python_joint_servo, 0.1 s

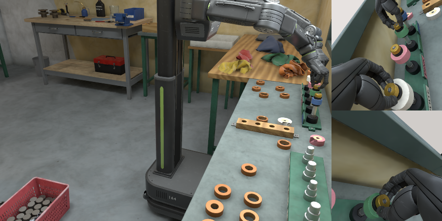R joints 87 11 -113 76 55 -75 110, 610 -53 139, 0 1 -100, 84 -54 0, 17, tips 11 24 104, 21 54 105, 5 55 105, -8 35 48, -18 34 43. L joints 84 37 -107 74 108 -36 -29, 612 147 138, -1 2 -100, -57 82 2, 18, tips 12 -24 104, 21 -55 105, 5 -54 105, -8 -35 47, -18 -34 43. Torso joints 779. Base. Camera 443 -1351 563, -35 83 -43, 92 39 0
right.servo_j([1.525, 0.190, -1.978, 1.319, 0.966, -1.307, 1.922])
right.gripper.move(0.017)
right.move_thumb(0.011, 0.024, 0.104)
right.move_index(0.021, 0.054, 0.105)
right.move_middle(0.005, 0.055, 0.105)
right.move_ring(-0.008, 0.035, 0.048)
right.move_little(-0.018, 0.034, 0.043)
left.servo_j([1.467, 0.641, -1.867, 1.284, 1.891, -0.622, -0.506])
left.gripper.move(0.018)
left.move_thumb(0.012, -0.024, 0.104)
left.move_index(0.021, -0.055, 0.105)
left.move_middle(0.005, -0.054, 0.105)
left.move_ring(-0.008, -0.035, 0.047)
left.move_little(-0.018, -0.034, 0.043)
torso.move(0.779)
base.move(0.000, 0.000, 0.000)

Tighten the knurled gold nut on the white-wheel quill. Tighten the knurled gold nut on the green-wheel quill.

right.servo_j([1.587, 0.011, -2.144, 1.108, 1.254, -1.387, 2.157])
right.gripper.move(0.003)
right.move_thumb(0.015, 0.044, 0.097)
right.move_index(0.018, 0.042, 0.101)
right.move_middle(0.005, 0.046, 0.101)
right.move_ring(-0.009, 0.035, 0.047)
left.servo_j([1.337, 0.482, -1.616, 0.872, 2.160, -1.118, -1.379])
left.gripper.move(0.003)
left.move_thumb(0.013, -0.042, 0.098)
left.move_index(0.019, -0.044, 0.102)
left.move_middle(0.005, -0.047, 0.102)
left.move_ring(-0.009, -0.035, 0.047)
